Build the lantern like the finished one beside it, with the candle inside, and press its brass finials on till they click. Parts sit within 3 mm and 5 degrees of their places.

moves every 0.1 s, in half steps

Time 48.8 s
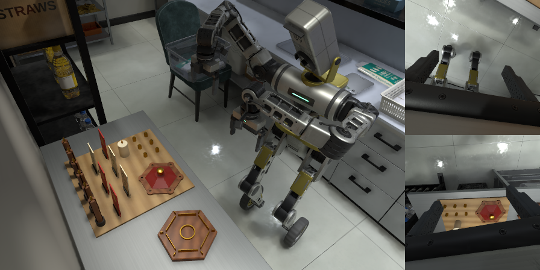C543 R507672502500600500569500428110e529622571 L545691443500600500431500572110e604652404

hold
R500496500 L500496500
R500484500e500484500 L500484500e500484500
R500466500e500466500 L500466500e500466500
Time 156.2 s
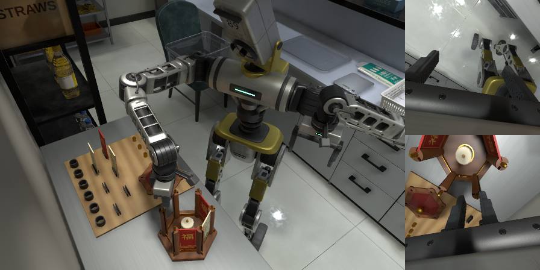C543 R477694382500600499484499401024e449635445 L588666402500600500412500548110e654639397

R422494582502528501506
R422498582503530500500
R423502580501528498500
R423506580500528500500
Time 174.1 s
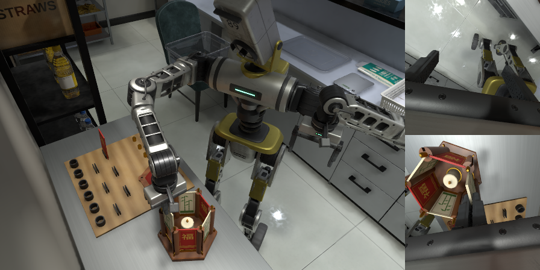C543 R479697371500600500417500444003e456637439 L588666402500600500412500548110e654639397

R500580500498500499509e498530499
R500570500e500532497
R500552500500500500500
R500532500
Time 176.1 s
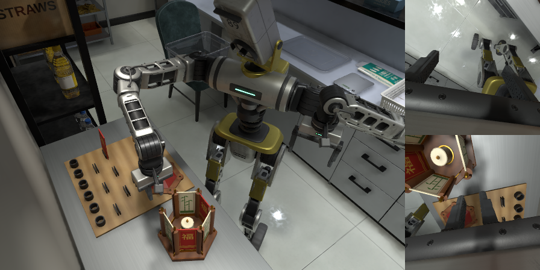C543 R467694387500600500417500444024e443633452 L588666402500600500412500548110e654638397

R432490581
R432494584
R431496583500500500505
R431502583e463500590
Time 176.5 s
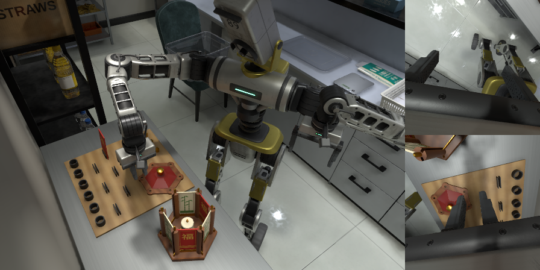C543 R452693405500600499417499444030e431633472 L588666402500600500412500548110e654638397

R432504584
R434504583
R431508583
R431510583
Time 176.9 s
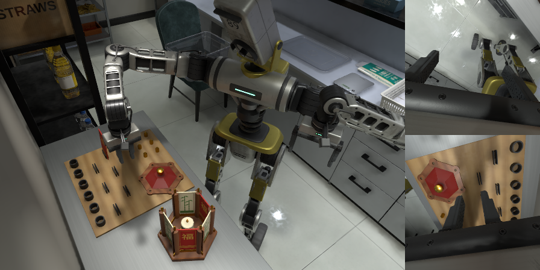C543 R438694424500600499417500444029e426636493 L588666402500600500412500548110e654638397

R431510583
R432512581
R434514583
R434518583
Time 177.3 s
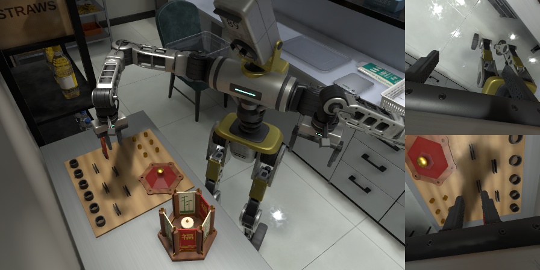C543 R423697442500600499417500444029e427641512 L588666402500600500412500548110e654638397

R432520581
R432522581
R433524580
R433528580
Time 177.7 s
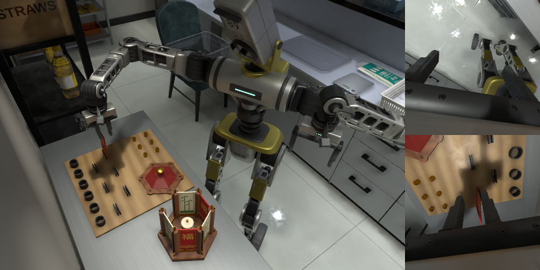C543 R409702460500600499417500444029e431645527 L588666402500600500412500548110e654638397

R436532577
R443540570
R453542557
R470538537
